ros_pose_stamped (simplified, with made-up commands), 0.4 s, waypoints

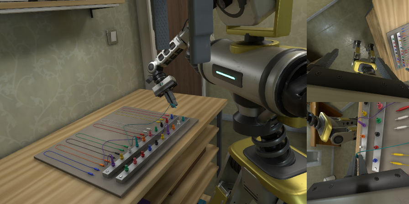R 66 -481 910, -14 71 -69, 71 -42 -57, 6. L 295 173 1268, 0 0 -100, 0 -100 0, 110. Base. Camera 411 460 1312, -24 -90 -36, -95 29 -10
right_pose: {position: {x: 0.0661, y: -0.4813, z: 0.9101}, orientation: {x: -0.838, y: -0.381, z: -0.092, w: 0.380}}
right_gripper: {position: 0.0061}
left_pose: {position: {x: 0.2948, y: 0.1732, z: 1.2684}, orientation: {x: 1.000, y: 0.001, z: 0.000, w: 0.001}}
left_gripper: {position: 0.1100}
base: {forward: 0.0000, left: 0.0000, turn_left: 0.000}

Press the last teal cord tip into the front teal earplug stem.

right_pose: {position: {x: 0.0403, y: -0.4662, z: 0.9001}, orientation: {x: -0.680, y: -0.613, z: -0.264, w: 0.304}}
right_gripper: {position: 0.0001}
left_pose: {position: {x: 0.2946, y: 0.1731, z: 1.2680}, orientation: {x: 1.000, y: 0.001, z: 0.000, w: 0.001}}
base: {forward: -0.0004, left: 0.0000, turn_left: 0.000}
